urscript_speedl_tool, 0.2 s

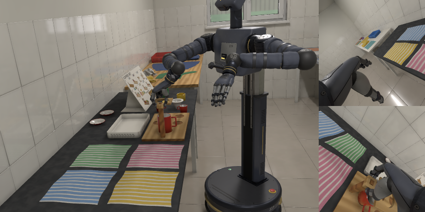R -36 496 1565, -1 100 3, -98 -2 18, 30, tips 15 24 125, 25 69 126, 7 69 125, -10 43 56, -22 41 51. L 231 423 1291, -14 97 -22, 51 26 82, 96, tips 15 12 123, 21 -104 125, 4 -106 126, -13 -106 122, -28 -104 102. Base. Camera 706, -3 31 95, 100 8 0

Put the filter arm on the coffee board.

speedl(in_tool([0.002, -0.003, 0.016, 0.00, 0.00, 0.00]), a=5) # right
rq_move(215) # right
set_thumb([0.000, 0.000, 0.000]) # right
set_index([0.000, 0.000, 0.000]) # right
set_middle([0.000, 0.000, 0.000]) # right
set_ring([0.000, 0.000, 0.000]) # right
set_little([0.000, 0.000, 0.000]) # right
speedl(in_tool([0.000, 0.000, 0.000, 0.00, 0.00, 0.00]), a=5) # left
rq_move(1) # left
set_thumb([0.000, 0.000, 0.000]) # left
set_index([0.000, 0.000, 0.000]) # left
set_middle([0.000, 0.000, 0.000]) # left
set_ring([0.000, 0.000, 0.000]) # left
set_little([0.000, 0.000, 0.000]) # left
set_base([0.000, 0.000, 0.00])
